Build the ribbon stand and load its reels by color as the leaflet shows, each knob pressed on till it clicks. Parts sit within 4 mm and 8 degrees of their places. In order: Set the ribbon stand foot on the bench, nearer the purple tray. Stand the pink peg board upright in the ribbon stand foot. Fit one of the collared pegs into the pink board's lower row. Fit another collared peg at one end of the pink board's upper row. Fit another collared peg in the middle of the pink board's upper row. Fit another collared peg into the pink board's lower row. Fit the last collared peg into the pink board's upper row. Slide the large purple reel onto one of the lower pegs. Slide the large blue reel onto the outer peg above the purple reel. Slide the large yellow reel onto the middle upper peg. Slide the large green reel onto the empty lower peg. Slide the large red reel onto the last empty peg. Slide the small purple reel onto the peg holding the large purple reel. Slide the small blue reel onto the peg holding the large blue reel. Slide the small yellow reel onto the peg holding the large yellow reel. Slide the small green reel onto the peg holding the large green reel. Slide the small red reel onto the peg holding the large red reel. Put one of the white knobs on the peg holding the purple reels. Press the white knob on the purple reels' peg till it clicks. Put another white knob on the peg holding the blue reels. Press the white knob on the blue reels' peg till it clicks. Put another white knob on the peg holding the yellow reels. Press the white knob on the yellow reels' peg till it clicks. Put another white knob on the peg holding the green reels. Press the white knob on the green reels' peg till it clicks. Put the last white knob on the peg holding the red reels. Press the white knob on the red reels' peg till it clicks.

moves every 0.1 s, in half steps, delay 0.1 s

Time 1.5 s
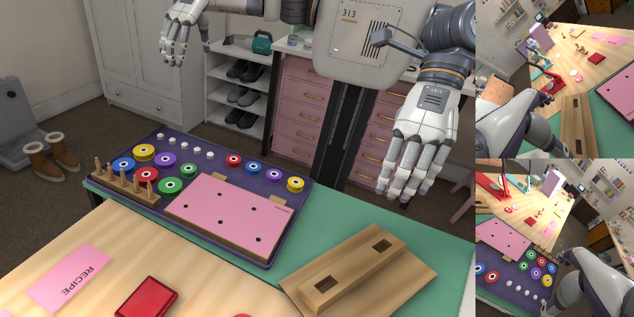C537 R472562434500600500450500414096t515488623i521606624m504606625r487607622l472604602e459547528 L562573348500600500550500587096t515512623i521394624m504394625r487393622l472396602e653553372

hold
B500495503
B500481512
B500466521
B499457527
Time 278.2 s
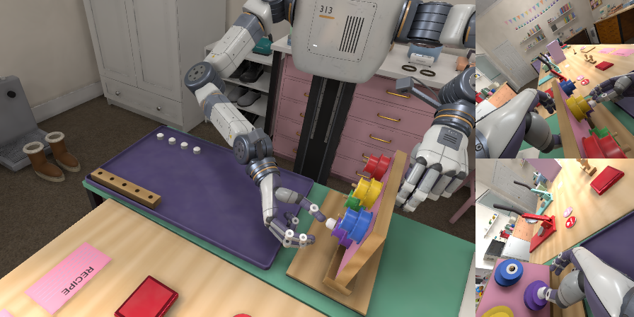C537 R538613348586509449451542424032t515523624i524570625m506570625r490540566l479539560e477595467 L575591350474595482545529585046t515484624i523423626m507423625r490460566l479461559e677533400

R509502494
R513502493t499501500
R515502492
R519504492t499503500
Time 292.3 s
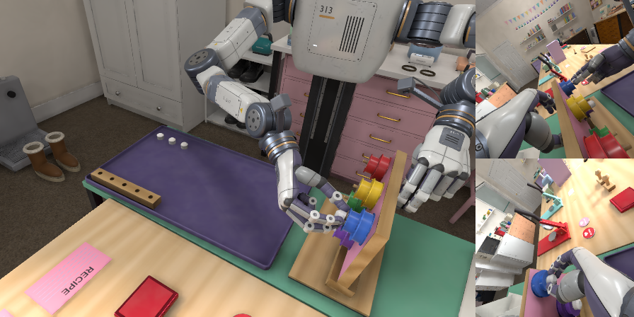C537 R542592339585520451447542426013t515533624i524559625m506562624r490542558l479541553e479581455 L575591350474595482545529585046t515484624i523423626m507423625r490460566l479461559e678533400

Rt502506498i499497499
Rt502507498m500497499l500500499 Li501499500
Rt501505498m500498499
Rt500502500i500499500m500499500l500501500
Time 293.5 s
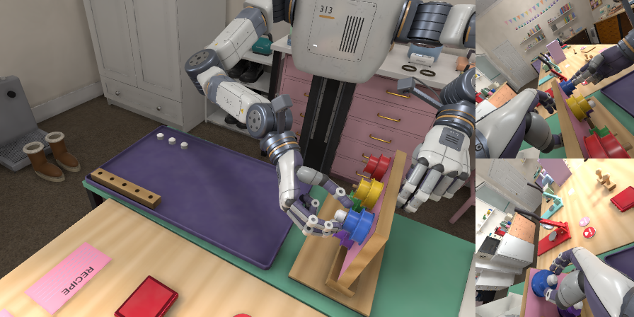C537 R543592339585520451448542426034t515522624i524572625m506570625r490541562l478540556e479581455 L575591350474595482545529585046t515484624i524423625m507423625r490460566l479461559e678533400

R482498510r500500502
R476500512494500491500m500501500r500500502 Li500499501
R473504508490498484500l500500501
R473512498492498485500r500499501
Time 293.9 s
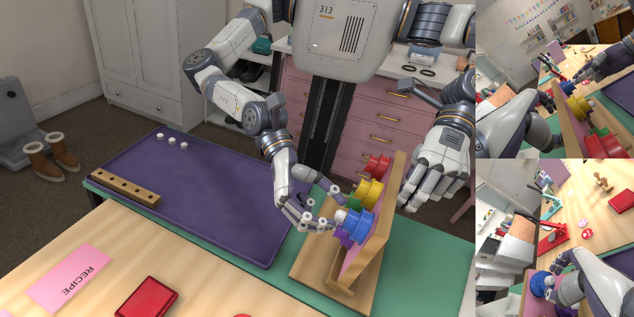C537 R540592340585517451448541425031t515524624i524570625m506569625r490541565l479539559e477582457 L575591350474595482545529585046t515484624i524423625m507423625r490460566l479461559e678533400

R476512485r500499501
R485512479
R493508479 L500500500
R502508483e509488486
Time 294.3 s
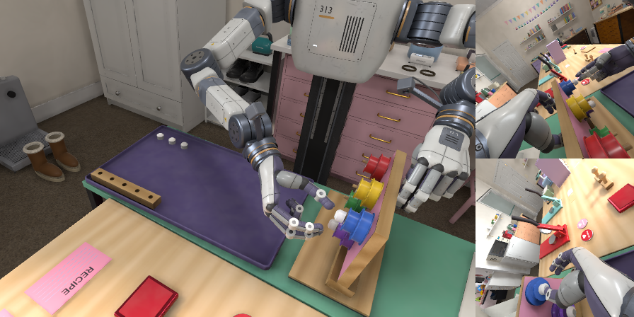C537 R535594338587510451452542423031t515524624i524570625m506570625r490540566l479539560e476582458 L575591350474595482545529585046t515484624i524422626m507423625r490460566l479461559e678533400

R508504490 Li500501499
R511500493
R509502496
R511502495
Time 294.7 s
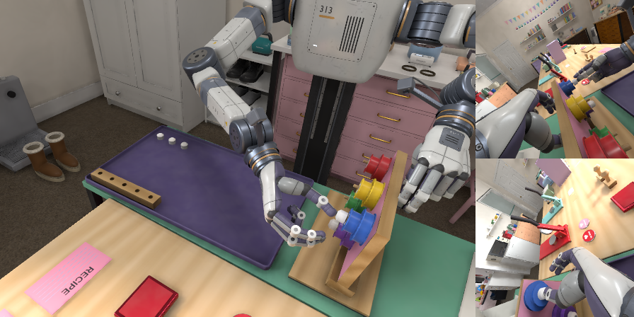C537 R536595336587510451452542423031t515524624i524570625m506570625r490540566l479539560e478580456 L575591350474595482545529585046t515484624i523423625m507423625r490460566l479461559e678533400

R513504493
R515504492
R517504492 Li502499500
R519504492t498501501
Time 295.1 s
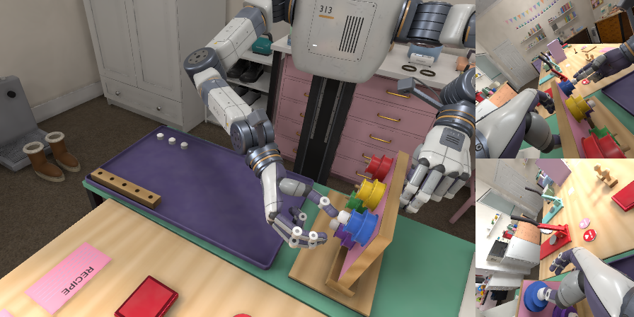C537 R537595335587510451452542423032t516523624i524570625m506570625r490540566l479539560e478580455 L576591350474595482544529585046t515484624i522424625m507423625r490460566l479461559e678533400

R521504491
R522506491 Li503498500
R524506490t497502500
hold
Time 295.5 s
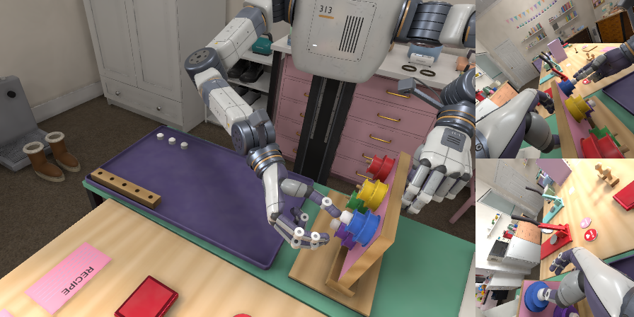C537 R537595335587509451452542423033t516522625i524570625m506570625r490540566l479539560e479580455 L576591349474595481543528585046t515484624i522424625m507423625r490460566l479461559e678534400

Li504498501
R522508491t497503500 Li505498501
hold
Rt497499500i500505501m500504500 Li505499500
Rt497498499i500505500 Li505499500
